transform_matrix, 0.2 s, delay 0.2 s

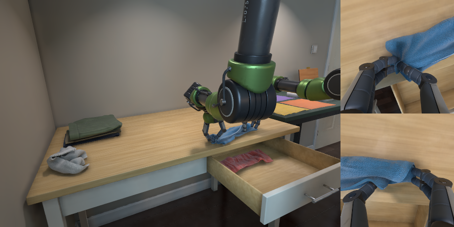R 505 -186 842, 14 0 -99, 22 -97 3, 60, tips 0 -39 146, 12 38 147, -12 38 147. L 474 53 839, 12 -13 -98, -36 -93 8, 0, tips 0 7 142, 12 -8 145, -12 -9 144. Base. Camera -201 533 1184, 90 -36 -26, -38 -92 -5
right matrix: 0.964 0.223 0.145 0.505 0.225 -0.974 -0.001 -0.186 0.141 0.034 -0.989 0.842; gripper: 0.060; thumb: 0.000 -0.039 0.146; index: 0.012 0.038 0.147; middle: -0.012 0.038 0.147
left matrix: 0.925 -0.361 0.119 0.474 -0.346 -0.929 -0.133 0.053 0.158 0.082 -0.984 0.839; gripper: 0.000; thumb: 0.000 0.007 0.142; index: 0.012 -0.008 0.145; middle: -0.012 -0.009 0.144
base: 0.000 0.000 0.000

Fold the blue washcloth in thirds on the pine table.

right matrix: 0.963 0.211 0.166 0.496 0.225 -0.972 -0.069 -0.182 0.147 0.104 -0.984 0.856
left matrix: 0.961 -0.243 0.131 0.472 -0.228 -0.967 -0.117 0.046 0.155 0.082 -0.984 0.851; thumb: 0.000 -0.011 0.132; index: 0.012 0.007 0.137; middle: -0.012 0.007 0.137
